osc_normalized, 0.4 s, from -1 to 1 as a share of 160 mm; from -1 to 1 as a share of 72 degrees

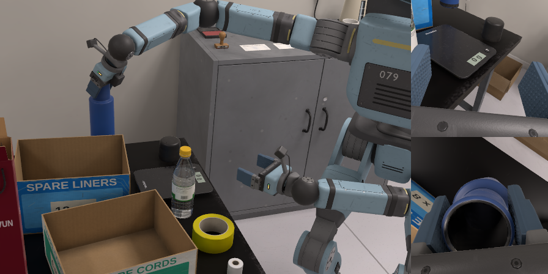R 511 -855 268, -3 -50 -87, -100 5 0, 56. L 499 -342 146, -19 -98 0, -98 19 0, 94. Camera 1768 85 966, -80 -36 -48, -45 89 6

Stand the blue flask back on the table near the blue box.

[0.344, -0.512, -0.049, 0.003, -0.003, 0.243, 0.03, 0.000, 0.000, 0.000, 0.000, 0.000, 0.000, -0.99]
